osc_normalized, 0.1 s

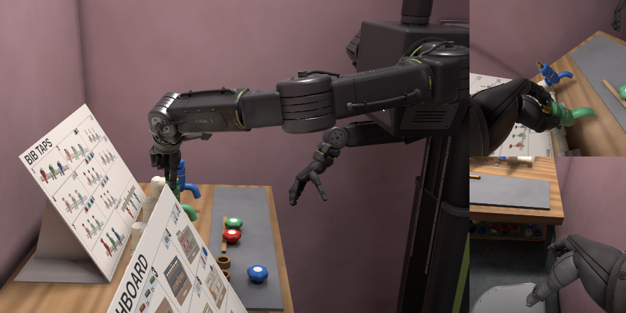R 207 -198 -24, -3 54 -84, 84 -44 -31, 81, tips 13 -10 103, 18 89 104, 3 90 105, -11 90 102, -24 88 86. L 599 40 142, 0 3 -100, -14 99 3, 24, tips 14 -21 105, 20 -57 106, 5 -57 105, -9 -35 47, -18 -35 42. Camera 573 1100 570, -10 -94 -33, -99 10 3

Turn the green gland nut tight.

[0.000, 0.000, 0.000, 0.000, 0.000, 0.000, -1.00, 0.000, 0.000, 0.000, 0.000, 0.000, 0.000, 0.000, 0.000, 0.000, 0.000, 0.000, 0.000, 0.000, 0.000, 0.000, -0.003, 0.002, -0.001, -0.002, 0.001, -0.142, 0.78, 0.000, 0.000, 0.000, 0.000, 0.000, 0.000, 0.000, 0.000, 0.000, 0.000, 0.000, 0.000, 0.000, 0.000, 0.000]
